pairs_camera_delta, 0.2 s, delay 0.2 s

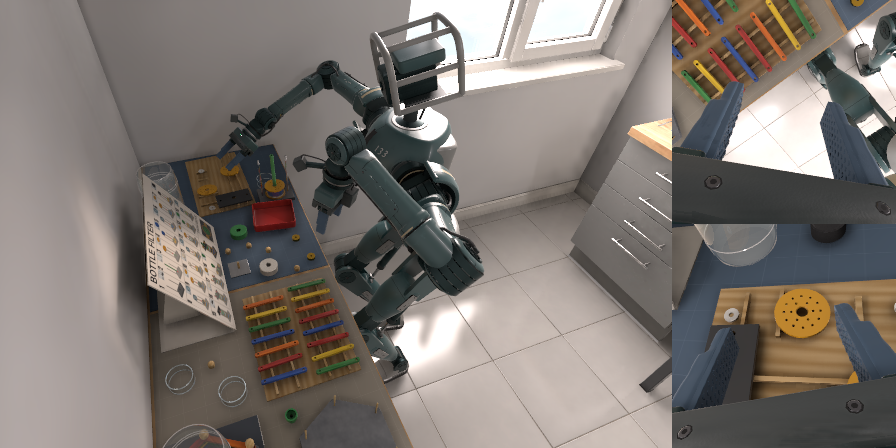R -397 -226 1477, -70 71 2, -57 -58 59, 73. L -16 -11 936, -16 65 74, 49 -60 63, 59. Base. Camera 979, 2 -72 -69

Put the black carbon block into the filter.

R: position x=+0 y=+0 z=+0 rotation rx=+0.1 ry=+0.0 rz=+0.0 | L: position x=+0 y=+0 z=-1 grip=-1 | base forward=+59 left=+16 turn_left=+9.2
